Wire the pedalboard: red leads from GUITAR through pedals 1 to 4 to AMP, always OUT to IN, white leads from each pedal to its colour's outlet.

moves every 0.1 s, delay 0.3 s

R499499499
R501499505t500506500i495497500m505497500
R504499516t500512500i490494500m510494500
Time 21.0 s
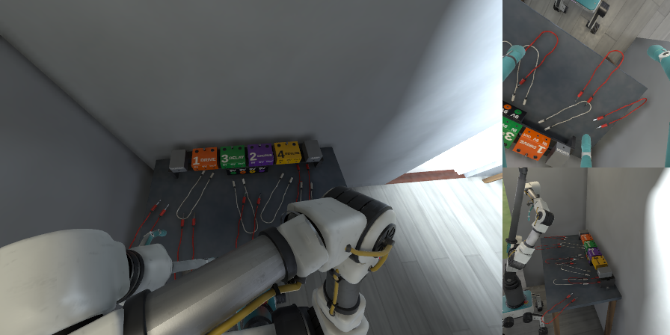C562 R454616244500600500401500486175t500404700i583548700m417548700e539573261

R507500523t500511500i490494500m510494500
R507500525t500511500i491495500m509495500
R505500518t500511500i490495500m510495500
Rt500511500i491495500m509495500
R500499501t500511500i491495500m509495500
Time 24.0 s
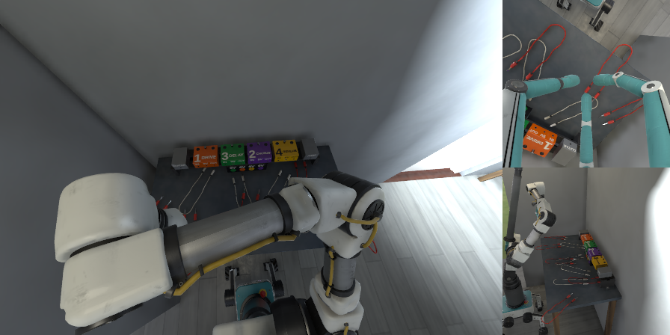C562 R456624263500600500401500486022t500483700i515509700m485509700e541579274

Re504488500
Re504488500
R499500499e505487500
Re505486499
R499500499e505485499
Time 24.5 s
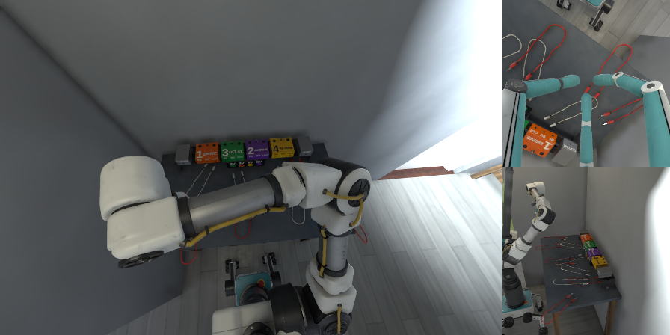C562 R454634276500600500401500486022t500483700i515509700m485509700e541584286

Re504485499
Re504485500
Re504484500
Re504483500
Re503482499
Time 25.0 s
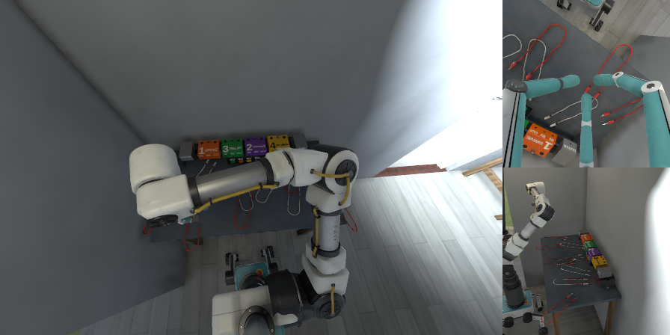C562 R452644288500600500401500486022t500483700i515509700m485509700e541587297

Re503483500
R499500499e503483500
Re502483500
Re502484501
Re502484501
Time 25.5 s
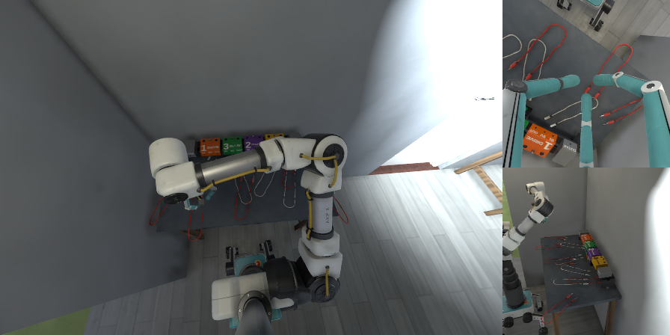C562 R450658302500600500401500486022t500483700i515509700m485509700e540592310

Re502484501
Re501484501
Re501484502
Re500484502
R499499498e500484502
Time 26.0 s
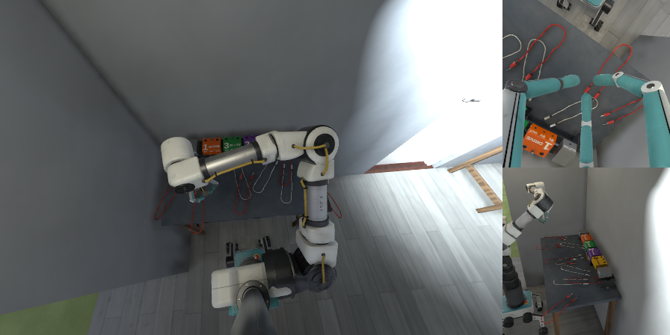C562 R448669310500600500401500486022t500483700i515509700m485509700e539595318

Re500485503
Re500484503
Re499484503
Re499484503
Re499485503
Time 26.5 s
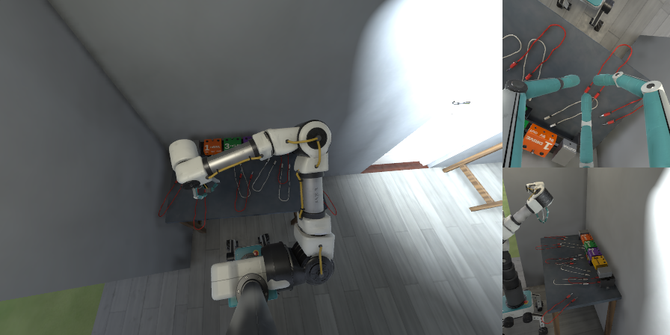C562 R447681317500600500401500486022t500483700i515509700m485509700e538600326

Re499485504
Re498485504
R499498499e498484504
Re498484504
Re498485504
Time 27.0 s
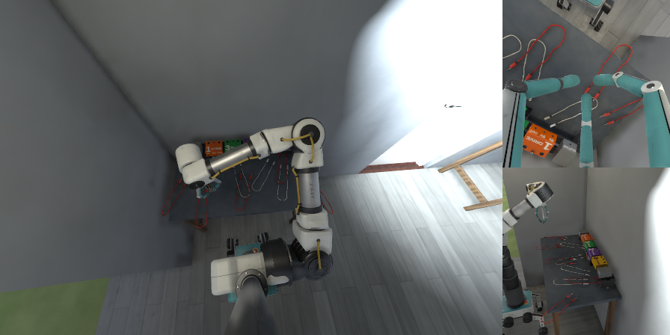C562 R447692321500600500401500486022t500483700i515509700m485509700e536604331

Re498488504
Re498490504
R499499498e499491503
Re499492503
Re499493503
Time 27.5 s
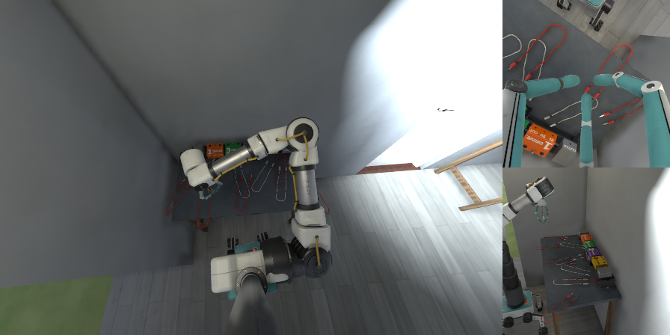C562 R447701322500600500401500486022t500483700i515509700m485509700e535606334

Re499494503
hold
Re500496502
hold
hold
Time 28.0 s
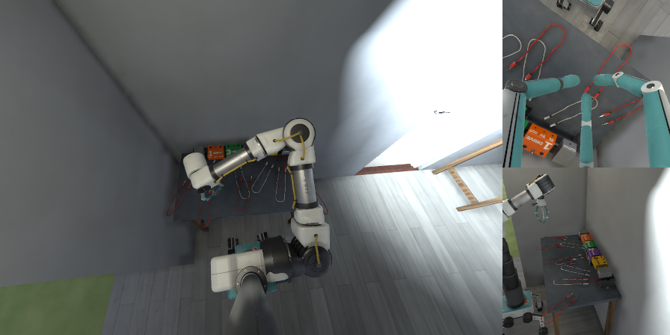C562 R446707323500600500401500486022t500483700i515509700m485509700e533608336

Re500498501
hold
R499498499
hold
hold
